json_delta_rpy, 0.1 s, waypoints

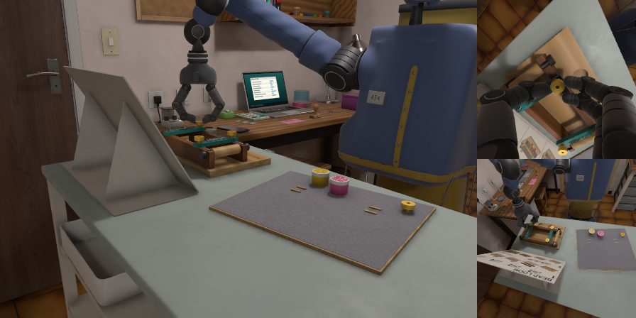R 635 -362 91, 0 0 -100, -73 68 0, 21, tips 0 -23 158, 15 21 161, -15 21 160. Base. Camera 1281 591 319, -62 -73 -29, -76 64 0

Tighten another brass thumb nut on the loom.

{"arm": {"position": {"x": 0.4, "y": 1.1, "z": -0.6}, "rotation": {"roll": -0.2, "pitch": 0.1, "yaw": 45.2}, "thumb": {"thumb_x": 0.0, "thumb_y": -0.2, "thumb_z": -0.1}, "index": {"index_x": 0.0, "index_y": -0.5, "index_z": -0.2}, "middle": {"middle_x": 0.0, "middle_y": 0.1, "middle_z": 0.9}}}
